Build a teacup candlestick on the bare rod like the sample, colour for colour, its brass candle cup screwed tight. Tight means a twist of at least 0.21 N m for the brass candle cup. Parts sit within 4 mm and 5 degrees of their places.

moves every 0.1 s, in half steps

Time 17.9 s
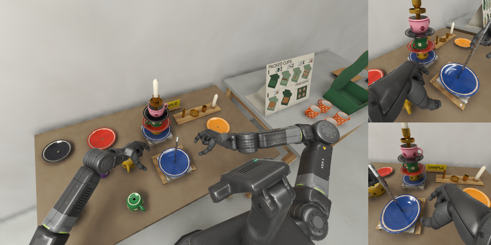C550 R533669355444582485474500597032t515515625i516579626m506543575r490540566l479539560e645631348 L475677342557582495492499400053t515500624i515407625m506456574r490459566l478461559e421659248

R523416508500508500500e515460478 L451494519502538501500
R523414508500508500500e515460478 L450494521500538500500
R523414508500506500500e512466479 L449494520500538500500
R523418508500506500500e510472483 L449496518502538501500e515500567
R521426508500506500500e507476486 L449498518502538501500e518492570
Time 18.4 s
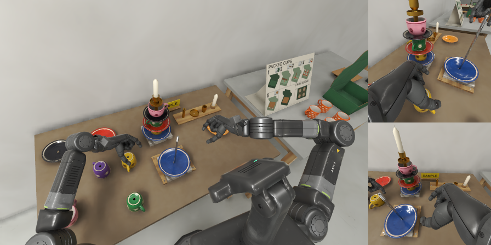C550 R538648358444582489480500598032t515515625i516579626m506543575r490540566l479539560e649622343 L462677346553582477460500408053t515500624i515407625m506456574r490459566l478461559e424661262

R518434504e504478486 L451494519502536501500e524486575
R514452502500504500500 L460496514499532502500
R510466502 L468496511499524502500
R504484500 L481498507499514502500
L493498501
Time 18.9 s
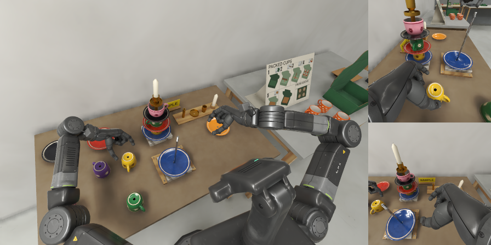C550 R541637359443582490483500599032t515515625i516579626m506543575r490540566l479539560e650618341 L452676350546582465440500420053t515500624i515407625m506456574r490459566l478461559e429658276

hold
hold
L504510495
L507526494
L509540491
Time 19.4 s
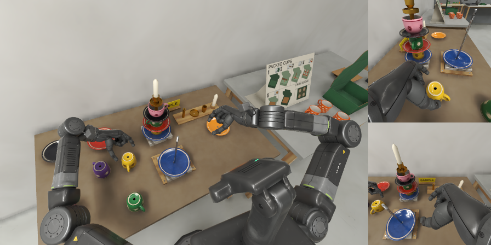C550 R541637359443582490483500599032t515515625i516579626m506543575r490540566l479539560e650618341 L453679349545582465439500421053t515500624i515407625m506456574r490459566l478461559e429659275

L511544490
L511542490
L511534492
L507518494
hold
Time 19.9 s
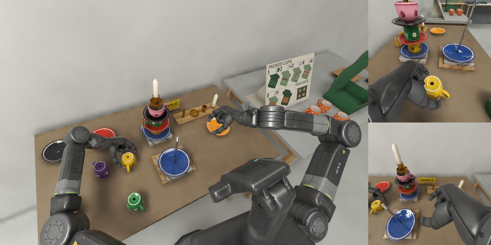C550 R541637359443582490483500599032t515515625i516579626m506543575r490540566l479539560e650618341 L455688347546582465439500420053t515500624i515407625m506456574r490459566l478461559e428664272

hold
Lt500497500i500503500
Lt500491500i500509500
Lt500487500i500513500
Lt500488500i500512500
Lt500489500i500511500
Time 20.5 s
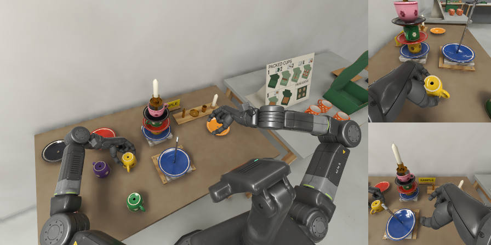C550 R541637359443582490483500599032t515515625i516579626m506543575r490540566l479539560e650618341 L455688347546582465439500420036t515488624i515418625m506456574r490459566l478461559e428664272

Lt500496500i501505500
Lt501489499i502513499m500500497r500500497l501500498
L501498498t501480497i502520497
Lt501480497i502521497m500500497r500500497l501499497
Lt501477496i502523495m500500497r500500497l501500497
Lm500500497l501500498
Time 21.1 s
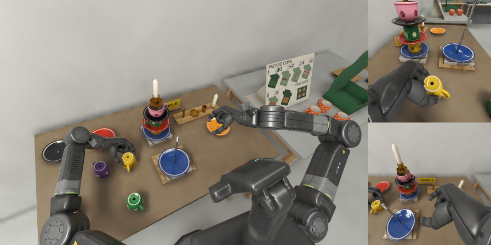C550 R541637359443582490483500599032t515515625i516579626m506543575r490540566l479539560e650618341 L455688347546582465439500420033t515487624i515421625m506456570r490460562l479461556e428664272

Lm500500497r500500497l500500498
Lm500500497r500500497l500500498
hold
L501488498i502522496m500500497r500499497l500499498
L501472498
L501448498502496501500m500500497r500499498l500499498
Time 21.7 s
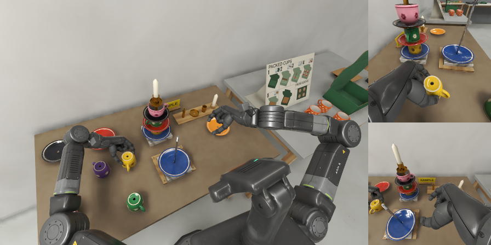C550 R541637359443582490483500599032t515515625i516579626m506543575r490540566l479539560e650618341 L454686347546582465440500420033t515487624i515421625m506456565r490459558l478459552e428663272

L503426499500490500500
R504496497 L508408497500480500500t502477496m500499498r500499499l500499499e489462486
L518394495500472500500
L534386494500466500500
L547388494501466498500r499499499
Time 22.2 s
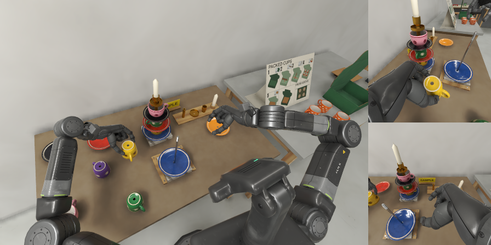C550 R541637358443582490483500599032t515515625i516579626m506543575r490540566l479539560e650618341 L459662347552582476458500409033t515487625i515421625m506455563r490458557l478458551e425655268

L559394492501466498500
L563396492500466500500e495458487
L568398492500466500500e499452497
L571402494500466500500e504452506
R501498498 L581408492501464498500e507454512
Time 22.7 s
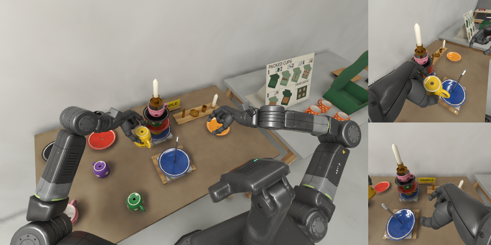C550 R541637359443582490483500599032t515515625i516579626m506543575r490540566l479539560e650619341 L476637346556582492486500401033t515487625i515421625m506455563r490457556l478458551e424645265

L590418492501462498500e512448517
L599436491498464499500e516448523
L610450492498464499500e522444533
L605476492501468498500e522456533
L594500493501472498500e521466530
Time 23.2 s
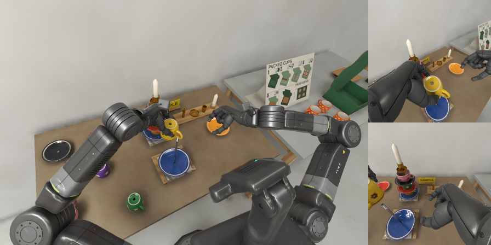C550 R541637359443582490483500599032t515515625i516579626m506543575r490540566l479539560e650618341 L501625345556582509516500401033t516487625i515421625m506455563r490457556l478458551e429632271

L564528495501482498500e513486519
L533554496500490500500
L508566497
L499556497
L499536497
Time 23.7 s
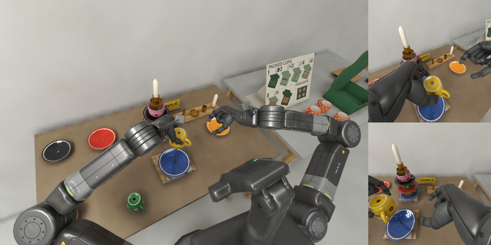C550 R541637359443582490483500599032t515515625i516579626m506543575r490540566l479539560e650619341 L507638345556582513522500402033t516487625i515421625m506455563r490457556l478458551e429634272

L501516498
hold
hold
hold
L496504498
L496510500
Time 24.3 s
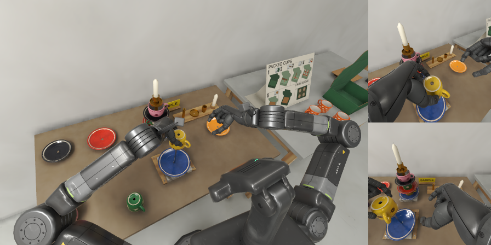C550 R541637359443582490483500599032t515515625i516579626m506543575r490540566l479539560e650619341 L506640345556582513522500402033t516487625i515421625m506455563r490457556l478458551e428635272

L496514500
L499514497
L499514497
L501512498
L501506498
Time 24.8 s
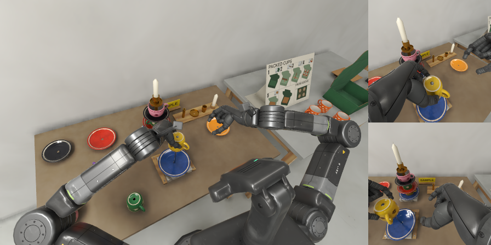C550 R541637359443582490483500599032t515515625i516579626m506543575r490540566l479539560e650619341 L506644346556582513522500402033t516487625i515421625m506455563r490457556l478458551e427637271

hold
L501498498
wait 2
L501512498
L501530498
L501554498
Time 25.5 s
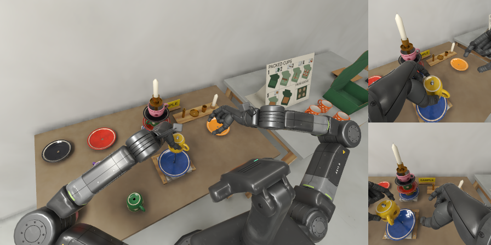C550 R541637359443582490483500599032t515515625i516579626m506543575r490540566l479539560e650619341 L506647346556582513522500402033t516487625i515421625m506455563r490457556l478458551e427639270

L501568498e493530488
L501574498e492532485
L499574497e493532486
L499578497e493536486
L501576498
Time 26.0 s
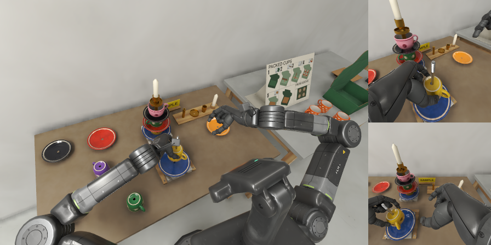C550 R541637359443582490483500599032t515515625i516579626m506543575r490540566l479539560e650618341 L506666346556582513522500402033t516487625i515421625m506455563r490457556l478458551e425647267

L501570498
L501562498
L501546498
L501528498t500483498i501517498
L501512498t500494500i500506500
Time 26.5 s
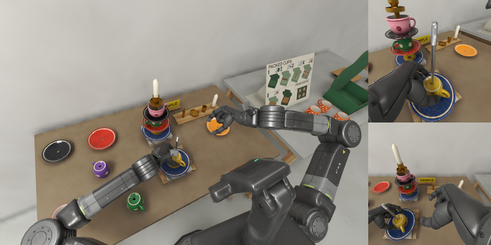C550 R541637359443582490483500599032t515515625i516579626m506543575r490540566l479539560e650618341 L506680346556582513522500402034t516487625i515421625m506455563r490457556l478458551e424654265

Lt500501500i500499500
Lt500501500
Lt500502500i501498500
Lt500502500i500498500
Lt500503500i500497500
hold
Lt500501500m500501505r500500503l501502502
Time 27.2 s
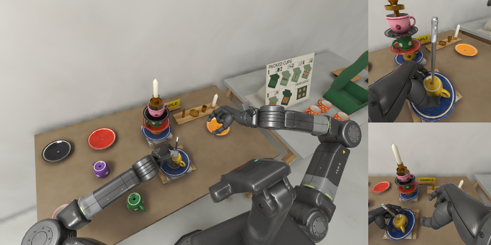C550 R541637359443582490483500599032t515515625i516579626m506543575r490540566l479539560e650618341 L506681346556582513522500402041t516492625i515416625m506455563r490457556l478458551e424655265

Lm500502507r500501504l501503503
Lm500502508r500502507l501502505
Lm500500506r500501504
Lt499499500m500499505r500499504l500500503
Lr500500502
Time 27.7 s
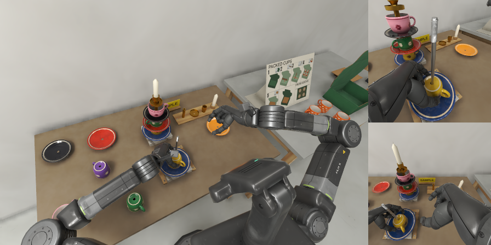C550 R541637359443582490483500599032t515515625i516579626m506543575r490540566l479539560e650618341 L506681346556582513522500402040t515491625i515416625m506457573r490458563l478461557e424655265

R495498502 L497492496r500500502l500500502
R483500508 L489480495
R465502514500502500500 L476468495t500496500i500505500r500501502l501500502
R443502522 L460462496
R424504530500502500500 L442468501500502500500
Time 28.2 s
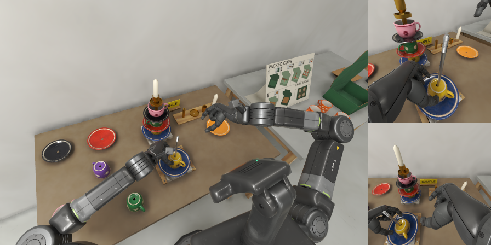C550 R533638363443582491484500599032t515515625i516579626m506543575r490540566l479539560e643617344 L500675345556582513522500402034t515488625i515420625m506456574r490460566l479461559e423652261

R414504537500504500500 L422484512500506500500t500501500
R414506537e414482523 L408496516500508500500t500495499i500507499m500500499r500500499l500500499
R418504534 L405502519501508498500t500500499i500501500m500500501r501500500l500499500
R434502528502502501500 L420502515500506500500t500496500i500504500m500501500r501500500e495498473
R453500520 L441500512t500501500i500496500m500500501r500500501l500500501
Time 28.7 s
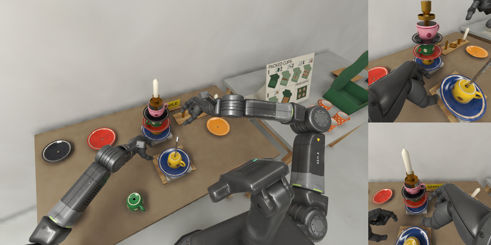C550 R512640371444582491486500599032t515515625i516579626m506543575r490540566l479539560e624613350 L479675349557582509516500401030t515485624i515424625m506457574r491460566l479460559e421652251

R474500512 L468498507
R491498505501502503500 L488498503t500501500i500497500
L500498500500502500500
hold
hold
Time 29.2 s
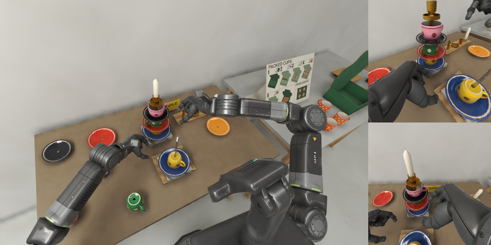C550 R510640372443582492487500599032t515515625i516579626m506543575r490540566l479539560e620614350 L476675350557582508515500401032t515486624i515421625m506457575r490460566l478461560e421652250

hold
B499505498
B497513495
B495523491
B494532488
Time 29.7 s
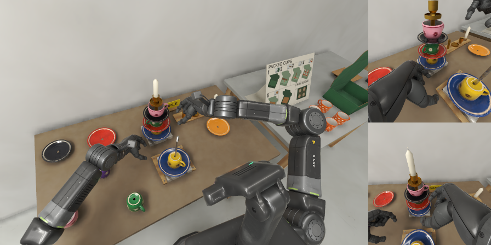C550 R507640370442582493488500599032t515515625i516579626m506543575r490540566l479539560e617614347 L473675348557582507513500401032t515486624i515421625m506457575r490460566l478461560e417652250

B492541485
B491549483
B489555480
L497498496 B489558478
B488563477
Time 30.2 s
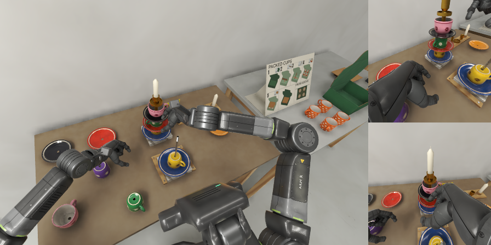C550 R491640359442582498496500600032t515515625i516579626m506543575r490540566l479539560e601614329 L455675340557582503506500400032t515486624i515421625m506457575r490460566l478461560e394652246

B488565476
B488567475
B488566476
B488563477
B489559478
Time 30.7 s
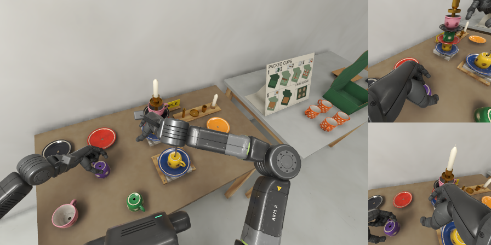C550 R471640348443582503505500600032t515515625i516579626m506543575r490540566l479539560e577614308 L433675332558582498497500400032t515486624i515421625m506457575r490460566l478461560e364652244

R507498499500500500500 B490555479
B490549482
B491542485
R504496497 B493534488
B495526490
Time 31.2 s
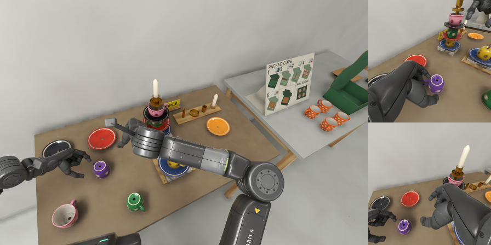C550 R457640341443582506511500599032t515515625i516579626m506543575r490540566l479539560e560614294 L418675327557582495491500400032t515486624i515421625m506457575r490460566l478461560e343652244

B497517493
hold
hold
hold
hold
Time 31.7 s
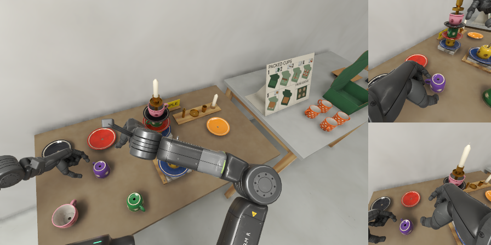C550 R456640341443582507512500599032t515515625i516579626m506543575r490540566l479539560e557614292 L418675327557582494490500400032t515486624i515421625m506457575r490460566l478461560e339652245

hold
hold
hold
hold
R498510508 L497500512
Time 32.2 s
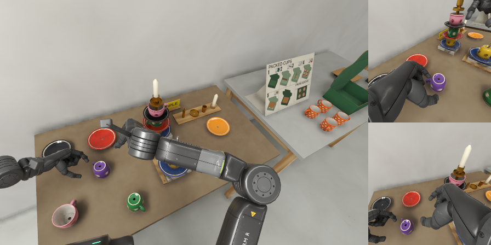C550 R456640341443582507512500599032t515515625i516579626m506543575r490540566l479539560e557613292 L417675327557582494490500400032t515486624i515421625m506457575r490460566l478461560e339652244

R490526517 L492504527
R480548533 L482512551
R474566545 L475516572500502500500
R469578556 L469518585
R468582558500502500500 L466520590
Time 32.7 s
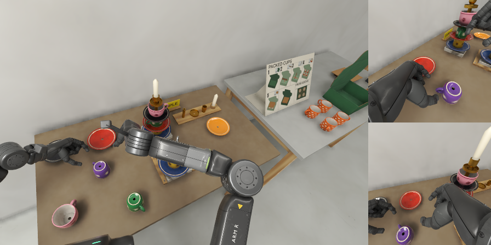C550 R449655351443582506512500599032t515515625i516579626m506543575r490540566l479539560e551620297 L411679344557582493489499401032t515486624i515421625m506456575r490460566l478461560e343655253

R467584560 L465522594502500501500e537508562
R466584559 L466522595502502501500
R466586559 L466520597
R466584559e446550521 L466520595
R469580556502502501500e443548517 L466518590502500501500
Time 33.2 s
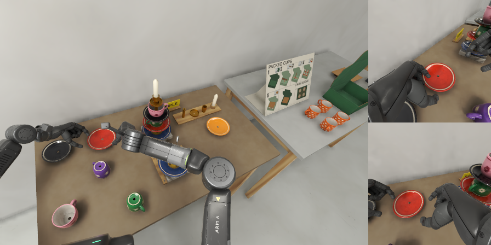C550 R440677367443582506512501599032t515515625i516579626m506543575r490540566l479539560e538633304 L402685368557582492487499401032t515486624i515421625m506456575r490460566l478461560e355657269

R471572553 L471516581
R479556541 L478512560
R485538526 L485508541
R494516513 L493502519
L500498504
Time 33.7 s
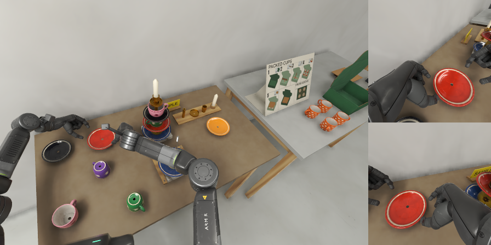C550 R436688375443582507513500599032t515515625i516579626m506543575r490540566l479539560e529641306 L397688380557582493487500401032t515486624i515421625m506456575r490460566l478461560e369657282

hold
R502498496
hold
R504506497 L502504496
R502518496 L503516495
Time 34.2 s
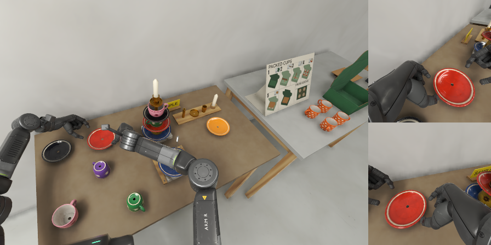C550 R436689375443582507513500599032t515515625i516579626m506543575r490540566l479539560e529641306 L397689380557582493487500401032t515486624i515421625m506456575r490460566l478461560e369657282

R502530496 L501530494
R501538498 L502538496
R498532499 L506534496
R492522498 L513522495
R489508499 L516506494
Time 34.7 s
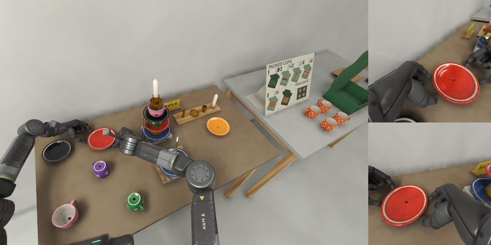C550 R434696375443582507513500599032t516514625i516579626m506543575r490540566l479539560e528645307 L398697380557582493487500401032t515486624i515421625m506456575r490460566l478461560e369661281

R489502499 L516500494
R489502499t499500499 L515500496
R489502499 L512498497
R492496498i499500500 L512494497500502500500
R495486497 L511484496
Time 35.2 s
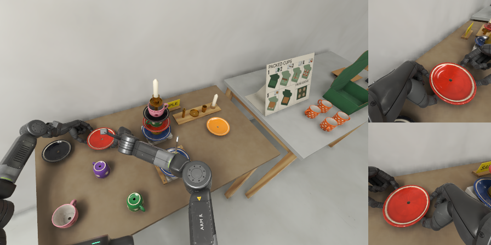C550 R432696375443582507513500599033t514514624i515580626m506543575r490540566l479539560e525646307 L400697379557582492487500401032t514486624i514420625m506456575r490460566l478461560e369662281

R496472498 L508470497
R497454496 L506454496
R500450496t503501501 L506450496t502499501
R500456496i501499500 L506456496i501501501
R501472498 L506472496
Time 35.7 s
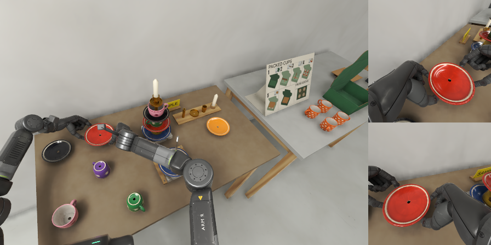C550 R432688375444582507513500599033t514514625i515580625m506543575r490540566l479539560e525642306 L401688379557582493487500401033t514486625i515420626m506456575r490460566l478461560e369658281

Rt503501500 Lt502499500i501502501
R499492497 Li501502500
L504494497
Rt504502500 Lt502499499i501502499
hold
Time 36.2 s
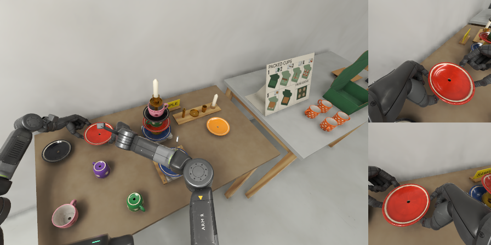C550 R432687375443582507513500599033t515514624i515579625m506543575r490540566l479539560e525641306 L400687379557582493487500401032t515486624i515421625m506456575r490460566l478461560e369657281

hold
hold
R501482498 L506482496i500502500
R501464498 L504464495e501478503
R503438499499498502500 L504438495500498500500
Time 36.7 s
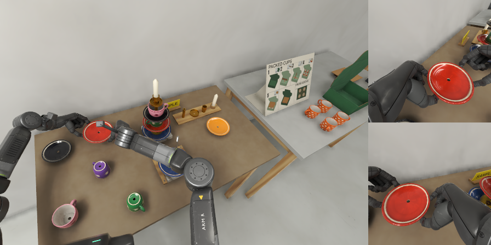C550 R432683375443582507513500599033t516514624i515579625m506543575r490540566l479539560e525640306 L401683379557582492487500401031t515485624i515421625m506456575r490460566l478461560e368656281

R503420499t502503500 L503418495500496500500t501500501
R504402500502496501500 L505404494
R505396498t501503500 L509398491502496501500t501500501i501501501
R518398495500496500500 L519398489500496500500t501500500
R531402490500496500500 L532402484500496500500i501501501
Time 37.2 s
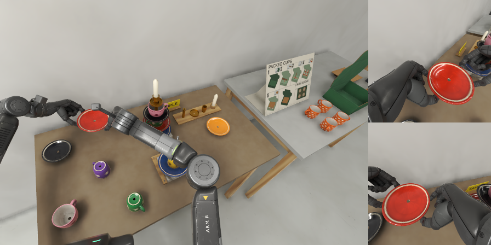C550 R434660375443582505509500600032t515514624i515580626m506543575r490540566l479539560e526630305 L403660378557582495491500400032t516486625i515421626m506456575r490460566l478461560e368645281

R549408485500496500500e535458488 L550408479500496500500i500501500e508454502
R560416480500496500500i501499499 L563416474e504454495
R571424476500496500500 L574424471500496500500e506462496
R577436472500496500500 L579436469t500500499
R583442473500496500500i500499500 L584442467500496500500t499500500
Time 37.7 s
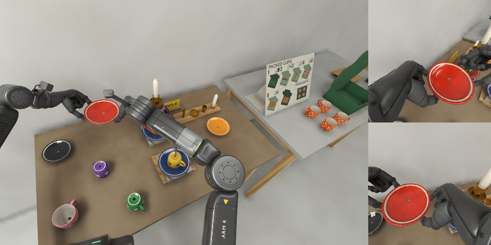C550 R450641370443582504506500600031t515515624i516579625m506543575r490540566l479539560e539621300 L419641372557582497494500400032t516486624i515421626m506456575r490460566l478461560e369635280

R586446472500496500500t502501500 L587446466
R587450470500496500500t501500500 L590448465500496500500i501500499
R588454468499496502500 L590452465
R592460468497496501500 L592458464500496500500e526464506
R595466467498496499500i499500501 L592466464
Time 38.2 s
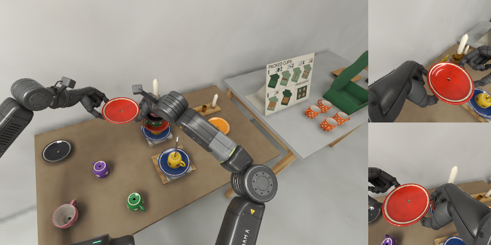C550 R472630363442582502503500600031t515514624i515578625m506543575r490540566l479539560e558619294 L441630364557582498498500400032t514486624i515420625m506456575r490460566l478461560e373627280

R595474467499496497500 L595474463500496500500
R595484467500496500500i500500501 L595484463
R598492466500496500500 L598492462500496500500i500501501
R599500467500496500500i501500500 L596498461
R598508466498496499500 L596504461500496500500e539480512
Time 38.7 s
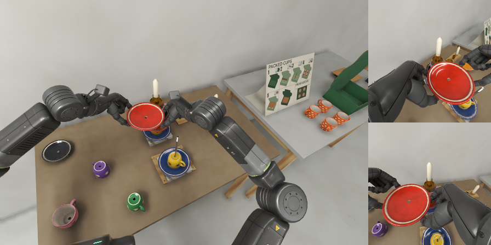C550 R496627355442582501500499600032t515514624i515579626m506543575r490540566l479539560e576623284 L465628355557582500501500400033t514486625i515420626m506456575r490460566l478461560e381622283

R596514466498496499500e565530451 L596510461e542480513
R595516467498496499500e560528449 L595512463502496501500e545482512
R593514467500496500500e556528447 L593512462i501502500e551484513
R588518468500496500500i500500499 L586516463500498500500t501499500e549490512
R577522472500496500500t502501499 L574520469e546492511
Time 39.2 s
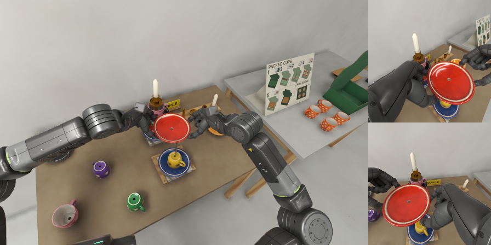C550 R519632347442581499497499600032t515514624i515579625m506543575r490540566l479539560e591631271 L488632346557582502504500400032t515486625i515421626m506456575r490460566l478461560e392617286

R548528483 L550526479501498498500e532500511
R520528490 L520526490
R503520495 L502518496
Ri500500501
Rt502500501 L499498497
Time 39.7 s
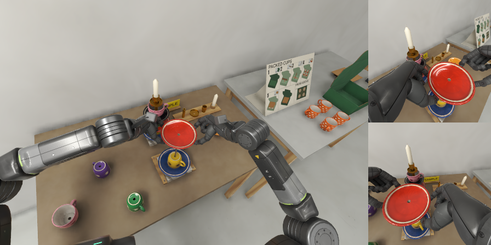C550 R524637346442582498496500600032t515514624i515580625m506543575r490540566l479539560e596634266 L493637345557582503504500400032t515486625i515421626m506456575r490460566l478461560e395617287

Rt501500501 Li500501499
hold
hold
R494504499 L496502500
R493510501t501501500 L493510501i499501500
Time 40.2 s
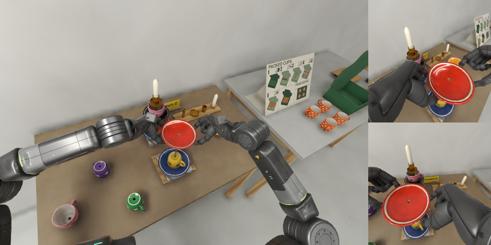C550 R524637346442582498496500600033t515514624i515579626m506543575r490540566l479539560e596634266 L493637345557582503504500400031t515486624i515421625m506456575r490460566l478461560e395617287

R493514501 L493514501
R496512500t501502500 L496514500
R497512496 L497512496i500500501
R497512496 L497512496i501500501
Li501500501
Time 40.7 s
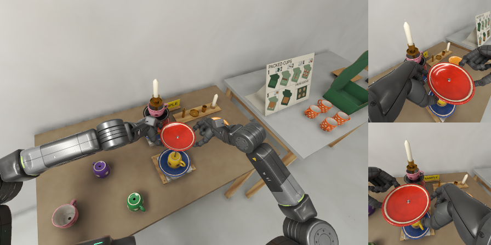C550 R523641346442582498496500600032t515515624i515579626m506543575r490540566l479539560e596636266 L492641345557582503504500400031t515485624i515421626m506456575r490460566l478461560e394619287

L498502499i501500500
hold
Rt501501500
hold
Ri500500499
hold
R495496497 L495496496
hold
